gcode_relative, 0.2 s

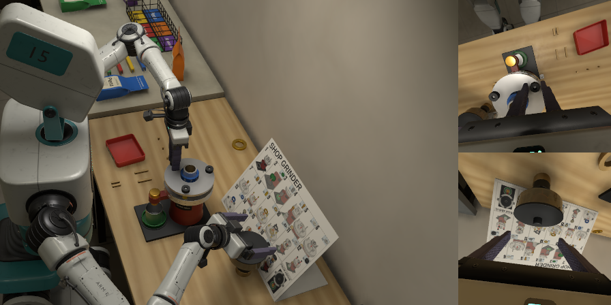R 603 -155 174, 78 34 -53, -40 92 1, 128. L 397 130 207, 0 0 -100, -7 100 0, 34. Base. Camera 171 -1042 1434, 23 68 -70, 97 -21 12

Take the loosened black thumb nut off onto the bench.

T2 G91 G1 X0.0 Y0.0 Z0.0 A-0.1 B0.0 C-5.1 S0.0
